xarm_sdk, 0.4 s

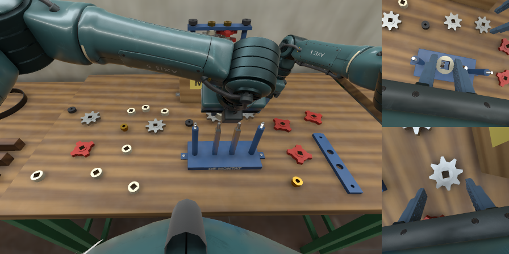R 635 -249 62, 3 26 -97, 99 -10 0, 70. L 440 -83 194, 57 0 -82, -2 -100 -1, 29. Base. Camera 110 -2 480, 70 -1 -72, -2 -100 0
right.set_servo_cartesian([635.3, -249.3, 62.0, 179.9, -15.1, 84.0])
right.set_gripper_position(541)
left.set_servo_cartesian([440.5, -82.6, 193.5, -179.3, -34.9, -1.5])
left.set_gripper_position(222)
base.move(0.0, 0.0, 0.0)

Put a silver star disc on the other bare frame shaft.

right.set_servo_cartesian([635.3, -249.2, 61.8, 179.9, -15.1, 84.0])
left.set_servo_cartesian([446.2, -133.2, 177.9, -179.9, -35.4, -0.1])
left.set_gripper_position(3)
base.move(-0.2, 0.1, 0.0)
